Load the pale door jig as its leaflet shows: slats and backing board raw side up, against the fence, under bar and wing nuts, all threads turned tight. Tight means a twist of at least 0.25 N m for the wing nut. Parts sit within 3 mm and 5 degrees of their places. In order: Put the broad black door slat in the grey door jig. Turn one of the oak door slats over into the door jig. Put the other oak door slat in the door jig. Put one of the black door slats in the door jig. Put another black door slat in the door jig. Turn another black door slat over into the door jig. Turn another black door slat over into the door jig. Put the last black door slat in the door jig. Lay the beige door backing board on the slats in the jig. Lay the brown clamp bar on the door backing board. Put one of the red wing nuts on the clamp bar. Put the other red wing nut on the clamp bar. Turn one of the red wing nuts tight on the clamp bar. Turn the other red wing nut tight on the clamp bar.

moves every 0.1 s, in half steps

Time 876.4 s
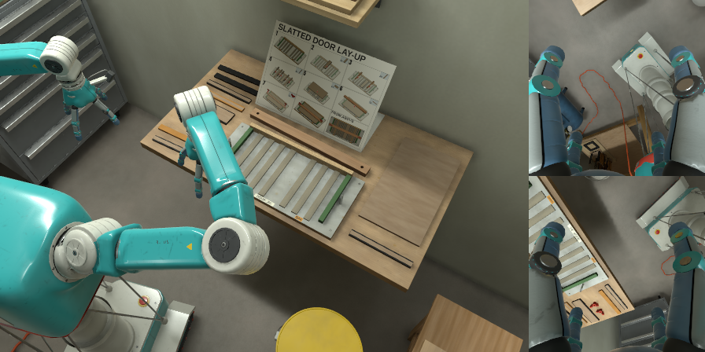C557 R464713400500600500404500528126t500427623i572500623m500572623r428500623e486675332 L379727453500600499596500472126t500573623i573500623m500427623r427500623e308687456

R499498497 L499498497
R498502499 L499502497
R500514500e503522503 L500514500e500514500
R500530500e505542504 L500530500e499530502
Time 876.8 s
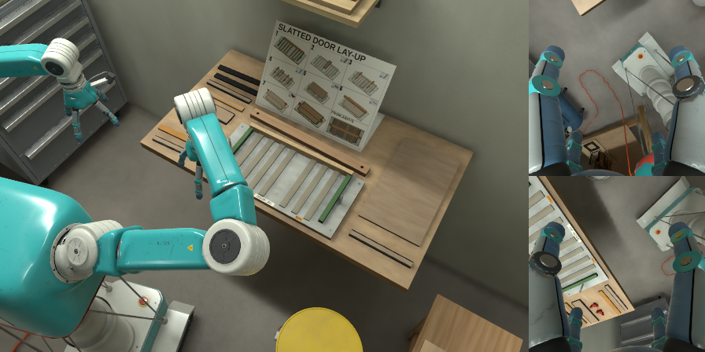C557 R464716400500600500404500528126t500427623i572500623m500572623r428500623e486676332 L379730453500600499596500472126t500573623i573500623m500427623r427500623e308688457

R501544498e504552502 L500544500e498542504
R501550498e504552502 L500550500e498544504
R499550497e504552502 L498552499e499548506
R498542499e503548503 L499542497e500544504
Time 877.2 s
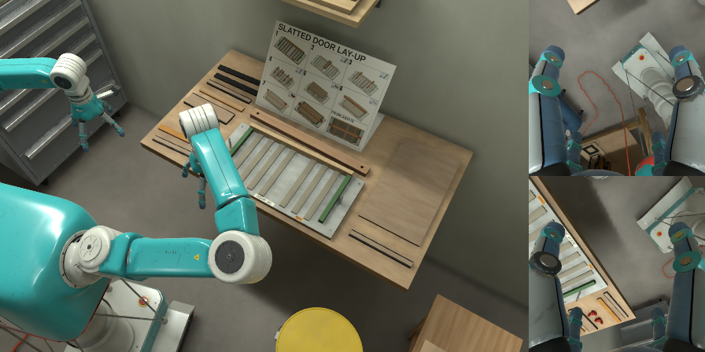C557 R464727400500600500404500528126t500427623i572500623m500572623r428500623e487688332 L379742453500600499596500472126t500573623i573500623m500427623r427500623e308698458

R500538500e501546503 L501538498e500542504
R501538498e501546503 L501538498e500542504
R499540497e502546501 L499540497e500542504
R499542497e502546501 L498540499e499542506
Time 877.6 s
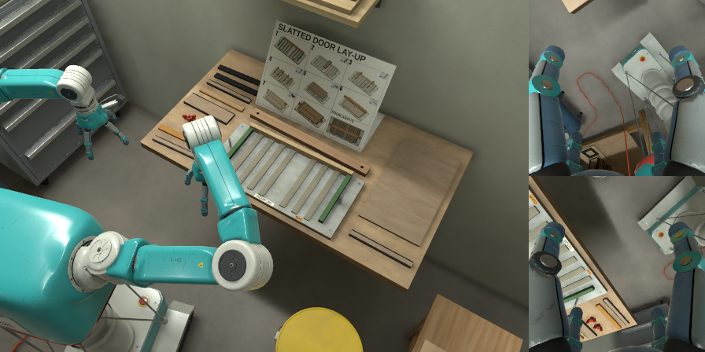C557 R464737400500600500404500528126t500427623i572500623m500572623r428500623e487698333 L379751453500600499596500472126t500573623i573500623m500427623r427500623e308707459

R499532497e501544503 L498532499e500538504
R499518497e501536503 L499518497e501528503
hold
L501496498
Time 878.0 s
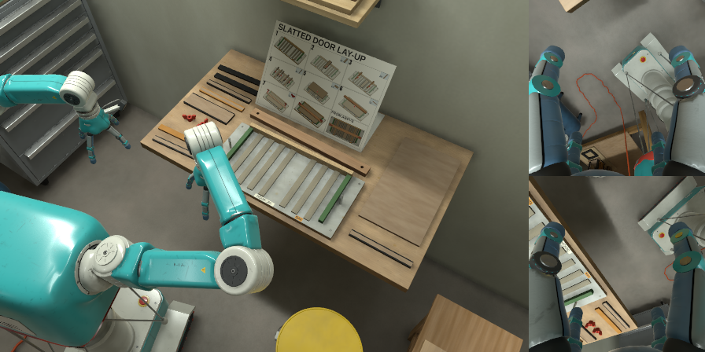C557 R464740400500600501404500528126t500427623i572500623m500572623r428500623e487705333 L379754453500600499596500472126t500573623i573500623m500427623r427500623e308713459

hold
hold
hold
R495502502500486500500t500507500i494500500m500494500r506500500 L478500500500494500500t500493500i493500500m500507500r507500500
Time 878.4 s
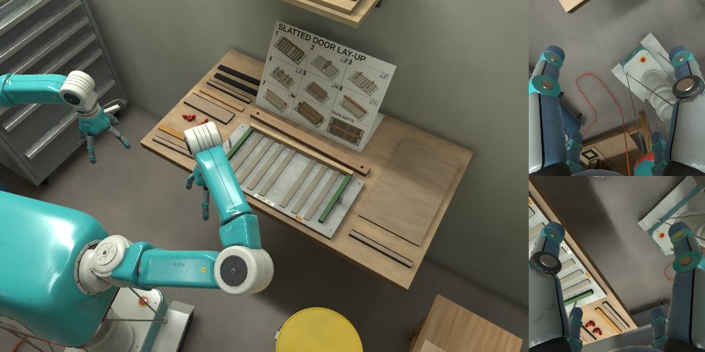C557 R464740400500600500404500527126t500428623i572500623m500572623r428500623e487705333 L379755453500600499596500472126t500572623i573500623m500427623r427500623e308713459

R488508508500468500500t500512500i488500500m500488500r512500500 L454504502500488500500t500488500i488500500m500512500r512500500
R477518518500444500500t500511500i489500500m500489500r511500500 L420508509500478500500t500489500i489500500m500511500r511500500
R469526526500424500500t500509499i490500499m500490499r510500499 L392512513500470500500t500491500i489500500m500511500r511500500
R464530528500412500500t500506500i490500500m500490500r510500500 L375514512500464500500t500494500i496500500m500504500r504500500
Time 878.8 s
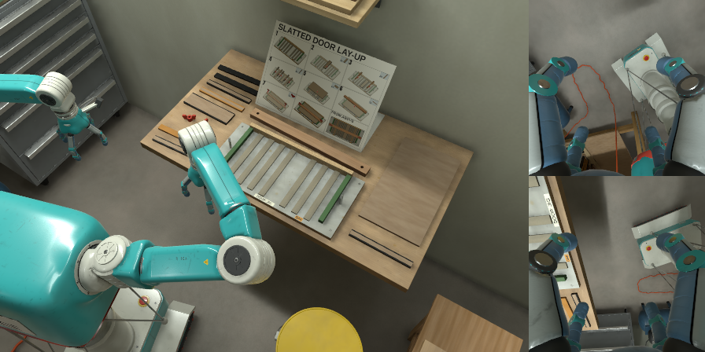C557 R459745404500600500402500480103t500442623i558500623m500558623r442500623e488705338 L360757455500600500600500490103t500559624i558500624m500442624r442500624e292714463

R464530528500406500500t500505500i489500500m500489500r511500500 L369514512500462500500t500495500i496500500m500504500r504500500
R464532528502404501500t500505500i488500500m500488500r512500500 L369514512500462500500t500496500i496500500m500504500r504500500
R463532530502404501500t500506500i489500500m500489500r511500500 L366514513500462500500t500497501i485500500m500515500r515500500
R463532530500404500500t500508500i489500500m500489500r511500500e502504551 L368514514499464502500t500502500i498500500m500502500r502500500
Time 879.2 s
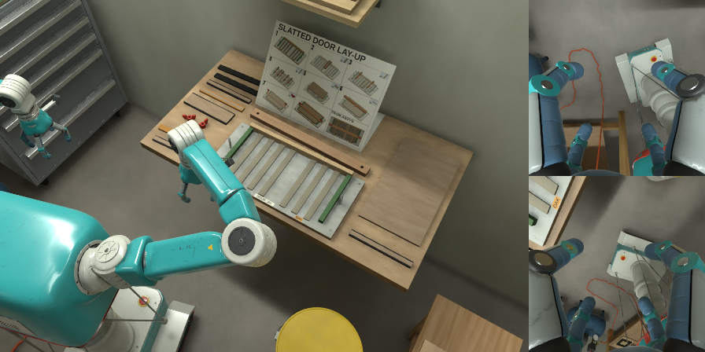C557 R451753411500600500439500420083t500448623i545500623m500545623r455500623e489707348 L331761458501600500598499519090t500554624i550500624m500450624r450500624e263716462

R463532530500404500500t500508500i488500500m500488500r512500500 L369514512499464502500t500494500i490500500m500510500r510500500
R465530531500404500500t500509500i488500500m500488500r512500500 L373514511500464500500t500499499i505500499m500495499r495500499
R464532528500404500500t500508500i489500500m500489500r511500500 L382512511500466500500
R466532529500408500500t500512500i494500500m500494500r506500500 L409508509499474502500
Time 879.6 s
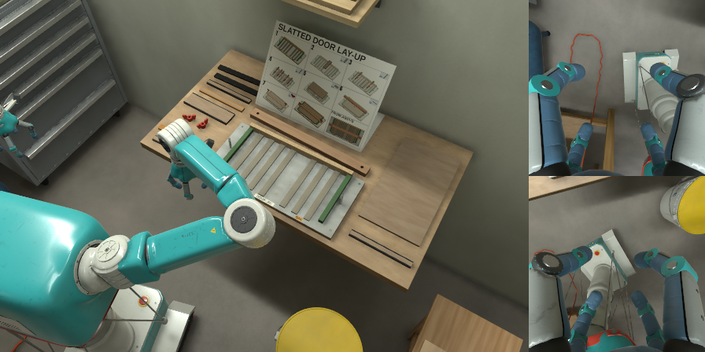C557 R443760418500600500508500400059t500459623i532500624m500532624r468500624e489709360 L304764461501600500590499544091t500553623i552500623m500448623r448500623e236716448

R469528526502416501500t500512500i496500500m500496500r504500500 L441504505499484502500i503500500m500497500r497500500
R479520519502436501500t500504499i492500498m500492498r508500498 L473502502
R485512511500458500500t500515495i476500490m500476490r524500490e495504522
R491504505500480500500t500505499i495500499m500495499r505500499 Le501492498
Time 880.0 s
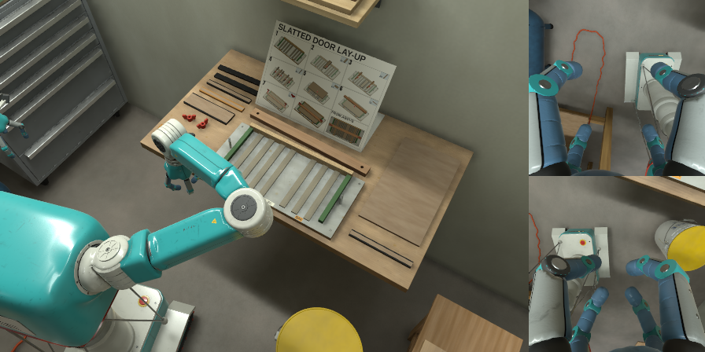C557 R439765422500600500548500412031t500473621i517500619m500517619r483500619e489712368 L299765461500600500588500548093t500553623i554500623m500446623r446500623e229716443

Rt500501501i507500502m500507502r493500502
hold
Ri509500502m500509502r491500502
R501498498500500500500
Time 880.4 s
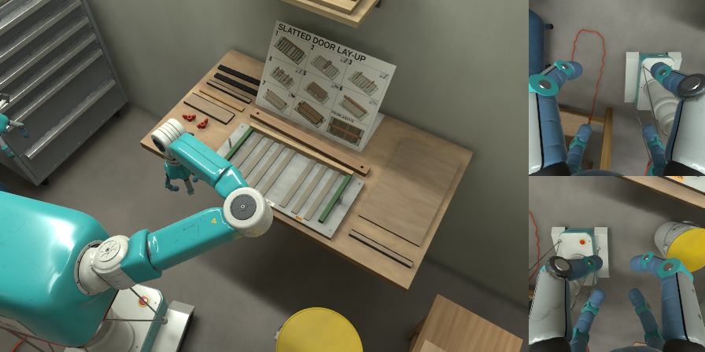C557 R439764422500600500549500413044t500471623i528500623m500528623r472500623e488712369 L299765461500600500588500548093t500553623i554500623m500446623r446500623e229715443

hold
L498496499
hold
L499496497
L501496498
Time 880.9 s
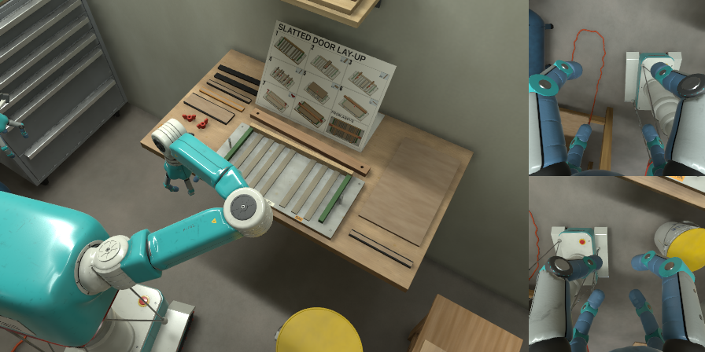C557 R439764422500600500549500413045t500471623i529500623m500529623r471500623e488712369 L299764461500600500588500548093t500553623i554500623m500446623r446500623e229715443

hold
hold
B500500498
B500500493
B500500484
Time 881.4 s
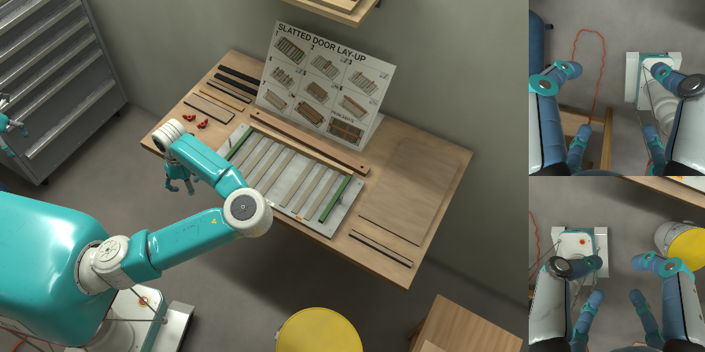C557 R439764421500600500548500412045t500471623i529500623m500529623r471500623e489712368 L300764462500600500588500548093t500553623i554500623m500446623r446500623e230715443

R499498497 B500500475
B500499467
R501498498 L501498498 B500498460
B500497453
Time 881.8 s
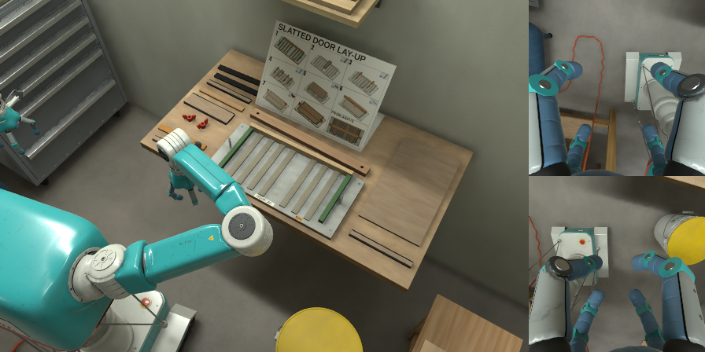C557 R444764412500600500540500408045t500471623i529500623m500529623r471500623e488712355 L309764466500600500592500539093t500553623i554500623m500446623r446500623e238715454

R501498498 L502498501 B500496447
B500494441
B500492437
B500491432
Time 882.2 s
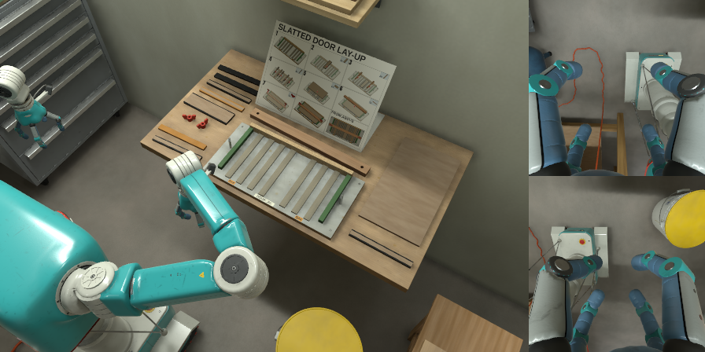C557 R451764395500600500523500403045t500471623i529500623m500529623r471500623e485712331 L327764471500600500597500523093t500553623i554500623m500446623r446500623e255715472

R501498498 L501498498 B500489428
B500486426
B499484424
B499481423
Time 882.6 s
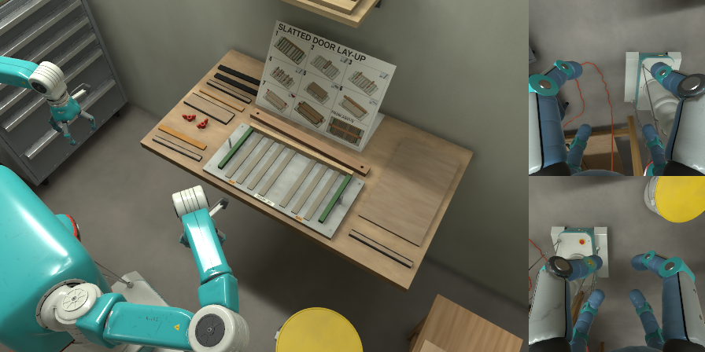C557 R456765372500600500501500400045t500471623i529500623m500529623r471500623e474712301 L352764474500600500600500501093t500553623i554500623m500446623r446500623e282715491

L500498500 B500479419
B501476419
B502474420
B504471422
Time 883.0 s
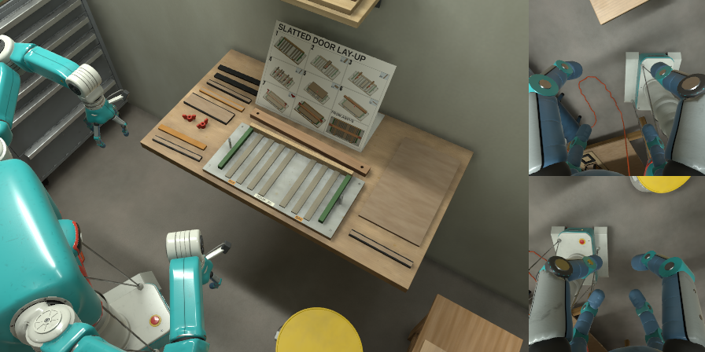C557 R454764345500600500476500403045t500471623i529500623m500529623r471500623e454712273 L379764470500600500597500476093t500553623i554500623m500446623r446500623e316715504

B505468429
B506466440
B505464447
B505462453
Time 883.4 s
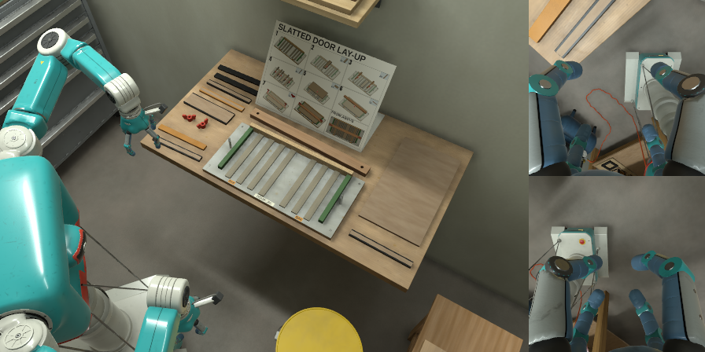C557 R448764322500600500454500411045t500471623i529500623m500529623r471500623e431712251 L405764460500600500588500453093t500553623i554500623m500446623r446500623e352715509

L498498499 B504460457
B504458463
B503456470
R500498500 B502454478
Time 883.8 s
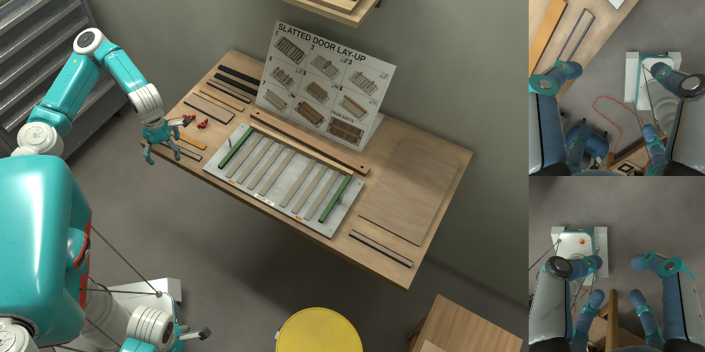C557 R442764307500600500440500420045t500471623i529500623m500529623r471500623e414712240 L422764451500600500580500440093t500553623i554500623m500446623r446500623e377715507

B502453483
R497496501 B501452481
B501451493
L499498502 B500450500
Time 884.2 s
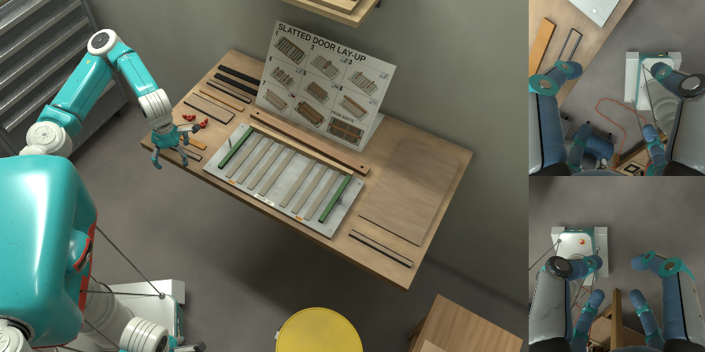C557 R440765303500600500436500423045t500471623i529500623m500529623r471500623e408712238 L428764447500600500576500435093t500553623i554500623m500446623r446500623e386715506

B503450502
B512450500
L501498498 B525450511
R510502502 B535451519
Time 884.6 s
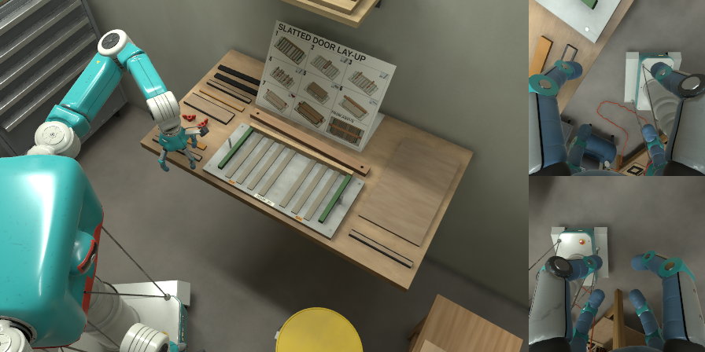C557 R444764300500600500433501426045t500471623i529500623m500529623r471500623e410712236 L436764444500600500574500433093t500553623i554500623m500446623r446500623e396715505

B544453521
B552453522
B558455522
B563456522
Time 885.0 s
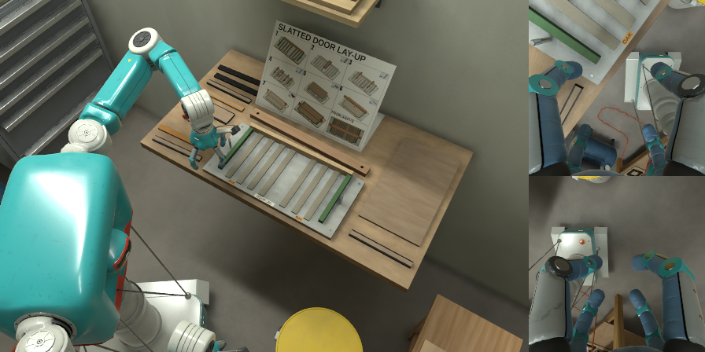C557 R466764301500600500433500426045t500471623i529500623m500529623r471500623e432712237 L458764446500600500574500433093t500553623i554500623m500446623r446500623e419715506

B565457523
B564458523
R496496500 B561459523
B556460523
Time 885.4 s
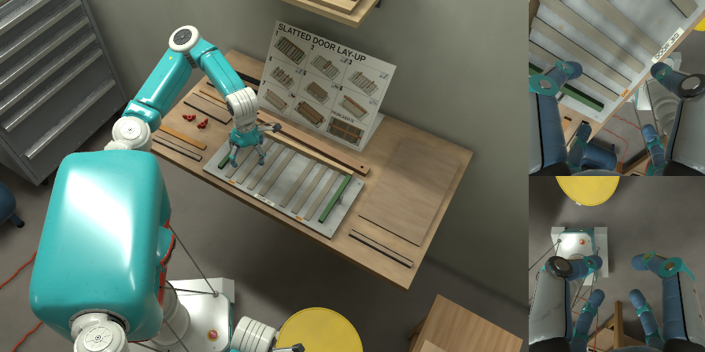C557 R494765302500600500433500426045t500471623i529500623m500529623r471500623e460712238 L487764447500600500574500433093t500553623i554500623m500446623r446500623e446715507

B549461523
B539461523
R496496500 L496496500 B529461524
B518462524
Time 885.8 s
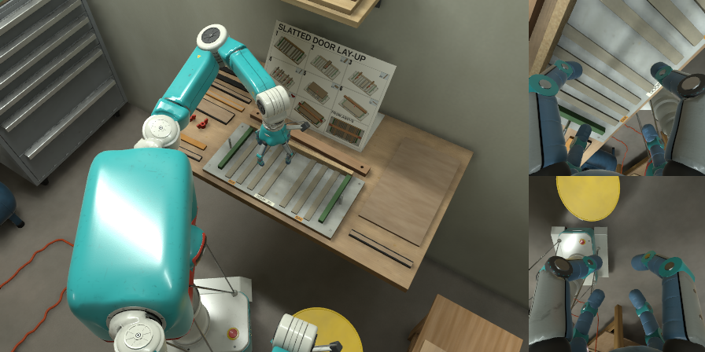C557 R511765303500600500433500426045t500471623i529500623m500529623r471500623e477712239 L504764448499600500574500432093t500553623i554500623m500446623r446500623e464715508

B507462526
R496496500 B501462533
L494496504501498498500 B499463530
L500498500 B499465526
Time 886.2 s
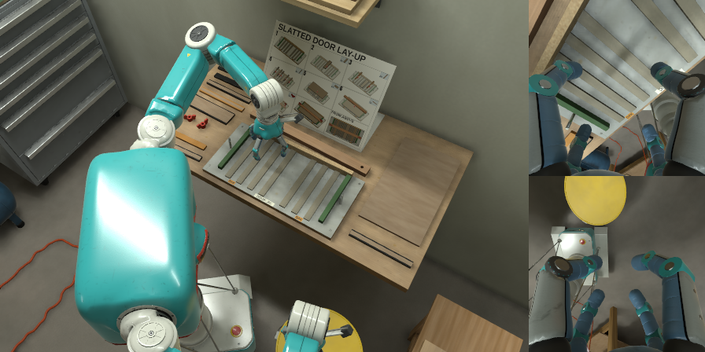C557 R517764310500600500439500421045t500471623i529500623m500529623r471500623e488712243 L499764454500600500579500439093t500553623i554500623m500446623r446500623e454715510

L501498498500500500500 B499466541
B498467553
R498496504 B498469555
R500498500 B498471557
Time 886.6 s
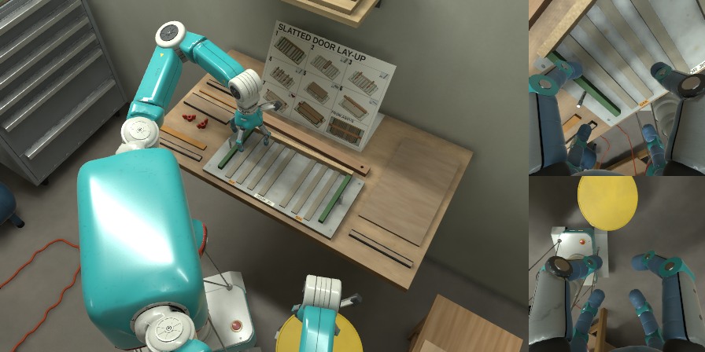C557 R524764324500600500452500412045t500471623i529500623m500529623r471500623e506712254 L483764463500600500588500452093t500553623i554500623m500446623r446500623e431715512

B499473568
B499475574
L499498502 B499478575
R500498500 B500480571
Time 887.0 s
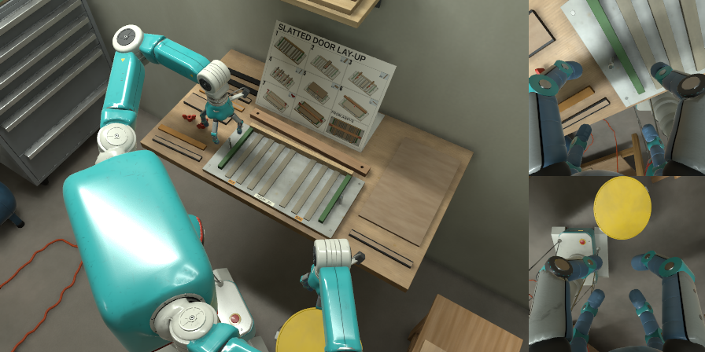C557 R531764345500600500472500404045t500471623i529500623m500529623r471500623e528712273 L461764472500600500596500472093t500553623i554500623m500446623r446500623e398715509

B501483566
B501485564
B502486558
B503489545
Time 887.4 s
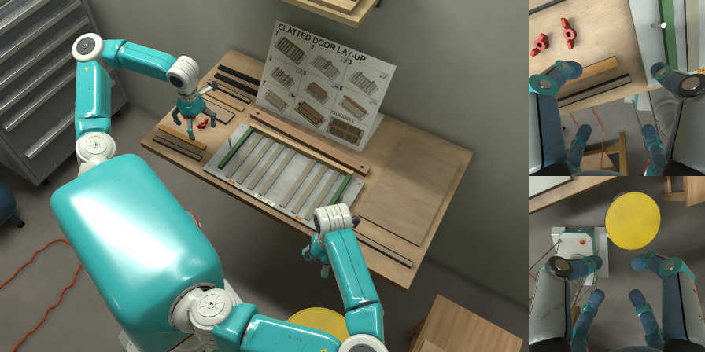C557 R533764364500600500490500401045t500471623i529500623m500529623r471500623e543712292 L441764476500600500599500490093t500553623i554500623m500446623r446500623e373715501

B503490535
R498498499 B503491525
B503493511
L501498498
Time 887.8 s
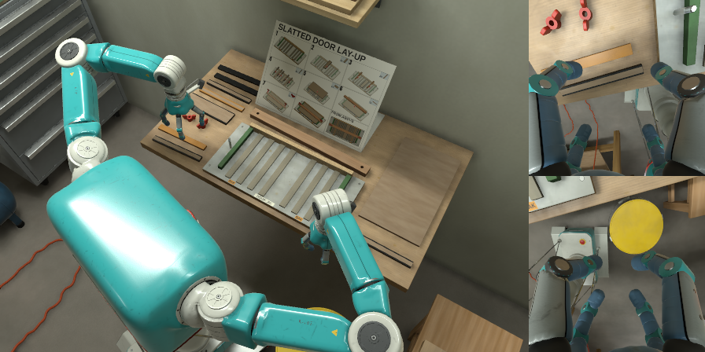C557 R533765371500600500497500400045t500471623i529500623m500529623r471500623e548712300 L434764477500600500600500497093t500553623i554500623m500446623r446500623e364715497

R500498496
R499498497
hold
hold
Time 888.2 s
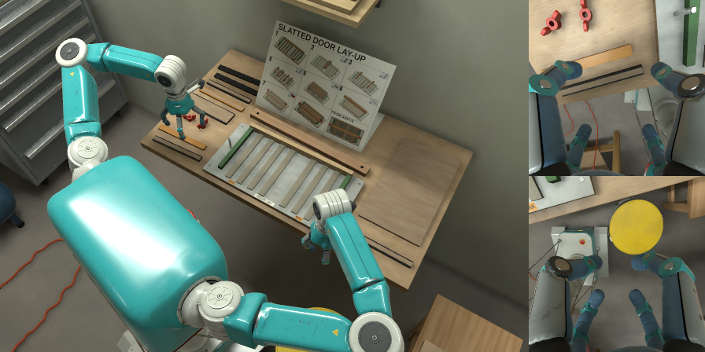C557 R533765371500600500497500400045t500471623i529500623m500529623r471500623e548712300 L434765477500600500600500497093t500553623i554500623m500446623r446500623e364715497

hold
hold
hold
L503502514500514500500 B500500500
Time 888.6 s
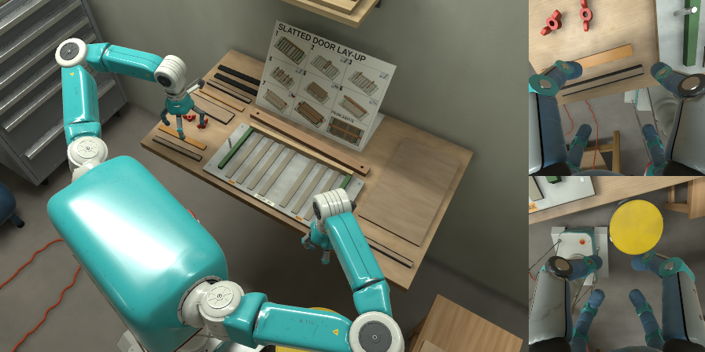C557 R533765371500600500497500400045t500471623i529500623m500529623r471500623e549712300 L434764477500600500600500497093t500553623i554500623m500446623r446500623e364715497

L507506535500532500500
L513512562500554500500
L522520587500576500500
L529526601502590501500
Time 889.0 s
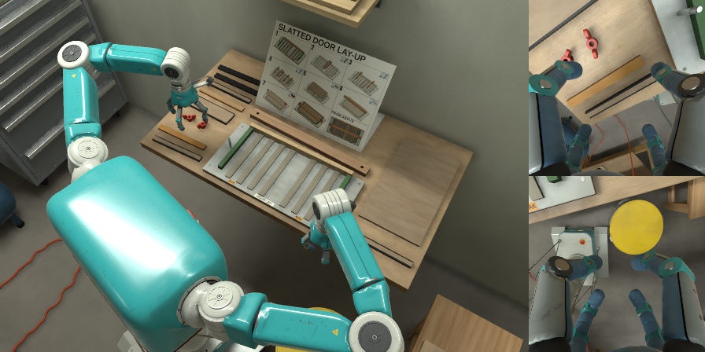C557 R533765371500600500497500400045t500471623i529500623m500529623r471500623e549712300 L437768490500600499591500459093t500553623i554500623m500446623r446500623e365718498

R499498497 L526526607502596501500
L525526606502596501500
L524528602501592498500
L519534582501574498500e535518504
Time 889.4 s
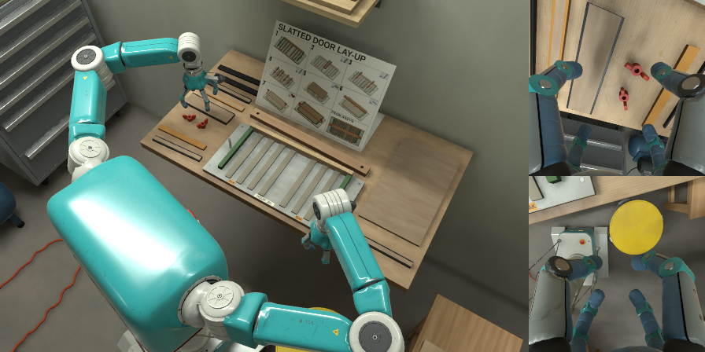C557 R533765371500600500497500400045t500471623i529500623m500529623r471500623e549712300 L442774511500600500551500414093t500553623i554500623m500446623r446500623e372725500

L514538560503556499500
L508532532503532499500
L502522510502512501500
L500510500
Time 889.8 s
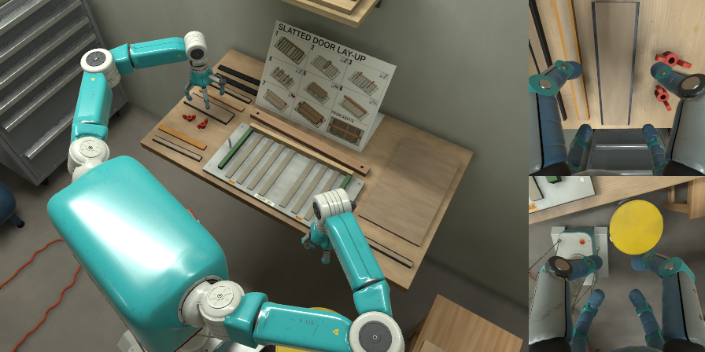C557 R533765371500600500497500400045t500471623i529500623m500529623r471500623e549712300 L445781522500600500518500402093t500553623i554500623m500446623r446500623e376728500

L499502497
hold
hold
hold
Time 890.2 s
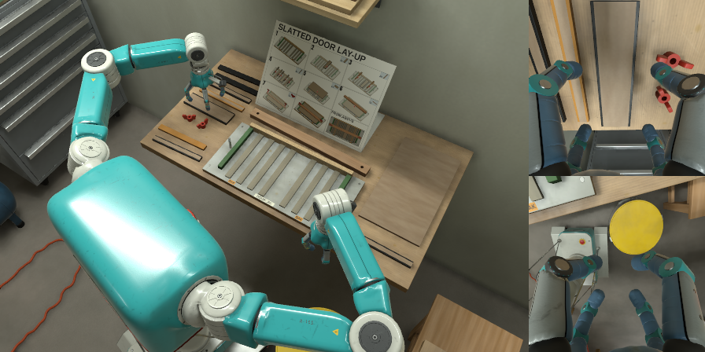C557 R533765371500600500497500400045t500471623i529500623m500529623r471500623e549712300 L445783522500600500518500402093t500553623i554500623m500446623r446500623e376728500

hold
L500508500
L500520500
L499538502
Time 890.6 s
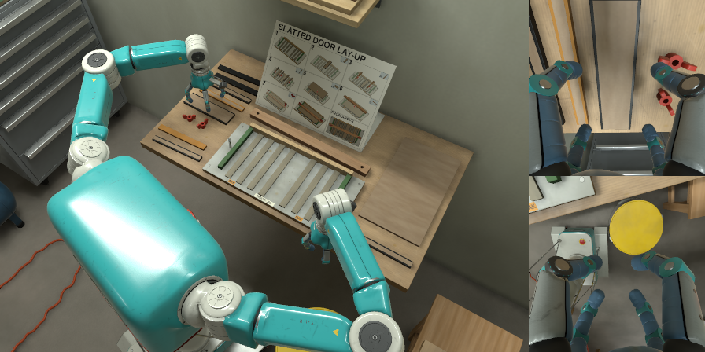C557 R533765371500600500497500400045t500471623i529500623m500529623r471500623e549712300 L445785522500600500518500402093t500553623i554500623m500446623r446500623e376729501

L501548503501500498500
L499548502
L498538499
R498496499 L498524499
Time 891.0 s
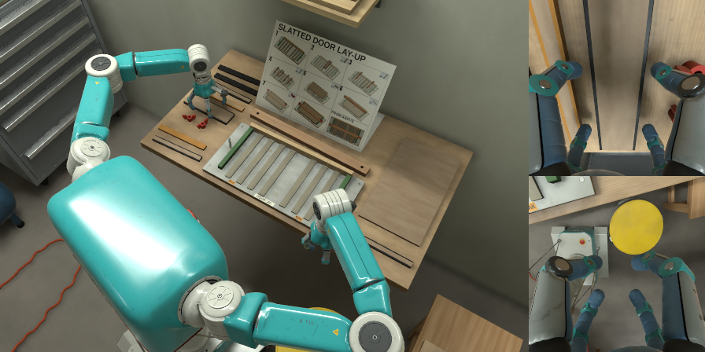C557 R533765371500600500497500400045t500471623i529500623m500529623r471500623e548712300 L445794522500600500518500402093t500553623i554500623m500446623r446500623e376734501

L498512499
L498504499
hold
hold
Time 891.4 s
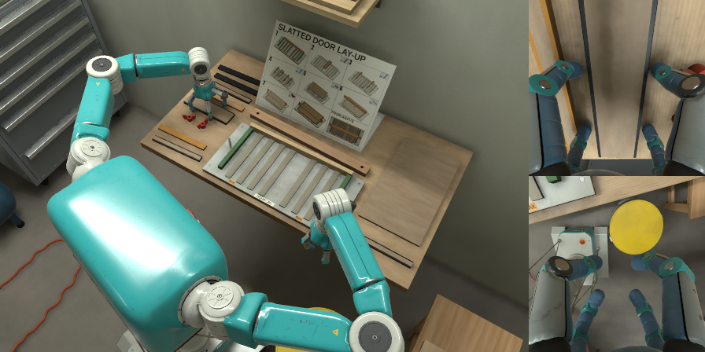C557 R533765371500600500497500400045t500471623i529500623m500529623r471500623e548712300 L445797522500600500518500402093t500553623i554500623m500446623r446500623e376734501

Lt500494500i491500500m500509500r509500500
Li489500500m500511500r511500500
Li495500500m500505500
Li495500500m500505500r505500500
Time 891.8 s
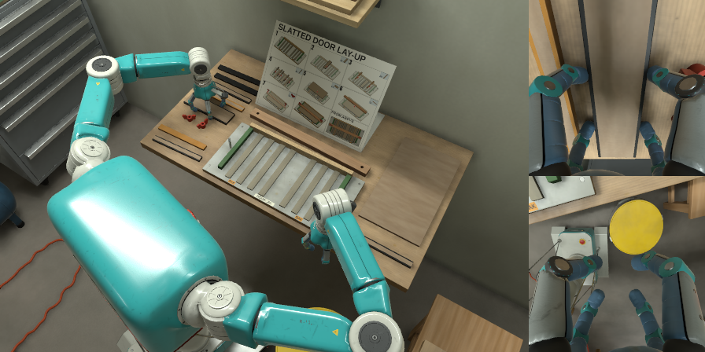C557 R533765371500600500497500400045t500471623i529500623m500529623r471500623e548712300 L445797522500600500518500402081t500548623i546500623m500454623r453500623e376734501

Lt500497500i490500499m500510499r510500499
Lt500480497i467500491m500533491r533500492
Lt500466490i452500478m500549478r550500478
Lt500462487i450500474m500551473r554500473
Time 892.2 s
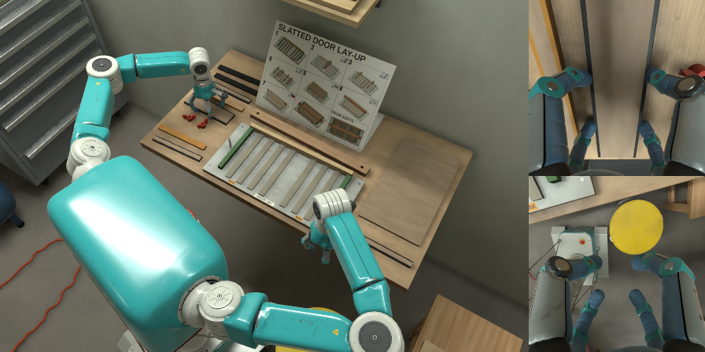C557 R533765371500600500497500400045t500471623i529500623m500529623r471500623e548712300 L445797522500600500518500402076t500546623i542500623m500457623r455500623e376734501

L498492499t500465489i453500478m500548477r550500477
L499480497t500471492i459500483m500542482r545500482
L502458496t500476495i464500488m500537487r539500487
L503434493500496500500t500479496i469500491m500533490r535500490
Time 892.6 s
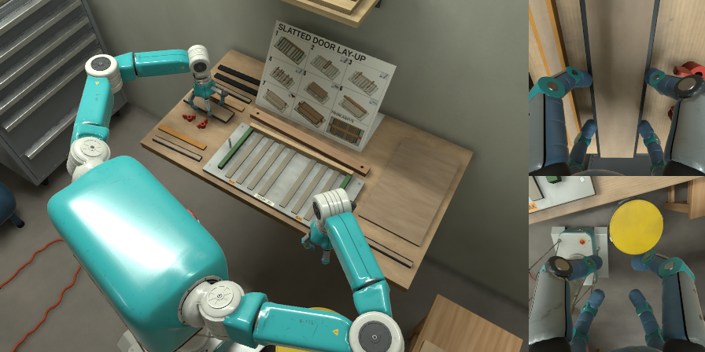C557 R533765371500600500497500400045t500471623i529500623m500529623r471500623e548712300 L445795522500600500518500402074t500545623i542500622m500458623r456500623e376733501

L514426482500482500500t500481497i471500492m499530491r532500491
L530438461500462500500t500482497i472500493m499529492r531500492
L547452440500442500500m499529492
L563464424500426500500t500480496i470501491m499531491r533501491
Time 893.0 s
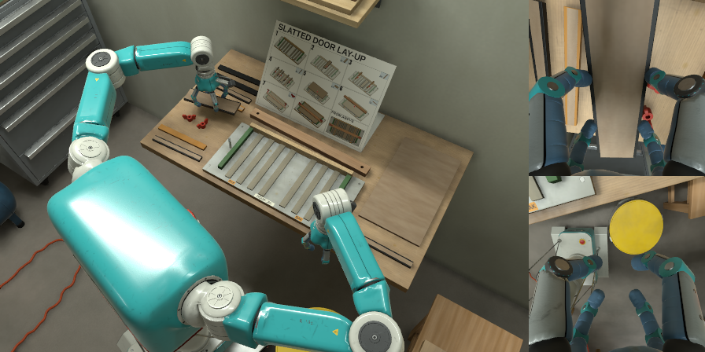C557 R533765371500600500497500400045t500471623i529500623m500529623r471500623e548712300 L452780514500600500544500410075t500546623i542500623m500457623r455500623e381728501

L567472418498420499500t500479496i469501491m499532490r534501490
L569474414498416499500
L568474416500418500500
L569476414500422500500
